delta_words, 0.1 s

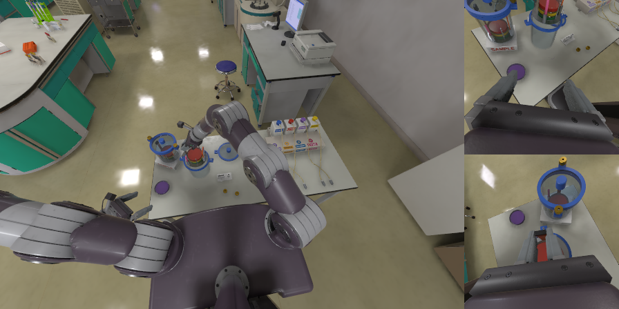R -253 707 493, -64 77 4, 6 0 100, 21. L -409 735 206, 44 67 61, 81 1 -59, 94. Base. Camera 969, 0 85 53, 100 0 0

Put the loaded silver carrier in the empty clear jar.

R left 1 down 6 near 1 tipright 1 close 12 L right 0 B500500500
